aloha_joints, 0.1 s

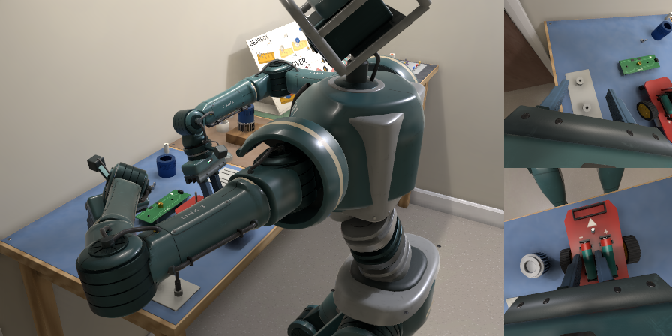R joints 84 17 -96 93 -77 87 -105, 366 -15 71, -34 0 -94, 0 100 0, 26. L joints 77 79 -87 131 -123 48 38, 452 249 134, 61 -27 -75, -42 -91 -1, 70. Torso joints 366. Base. Camera -287 881 745, 46 -75 -47, -85 -52 0
[1.349, 1.378, -1.526, 2.281, -2.143, 0.846, 0.655, 0.64, 1.474, 0.294, -1.681, 1.629, -1.338, 1.523, -1.829, 0.23, 0.366, 0.000, 0.000, 0.000]

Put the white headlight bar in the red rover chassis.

[1.375, 1.392, -1.502, 2.310, -2.104, 0.881, 0.650, 0.64, 1.503, 0.300, -1.667, 1.639, -1.320, 1.543, -1.785, 0.23, 0.367, 0.000, 0.000, 0.000]
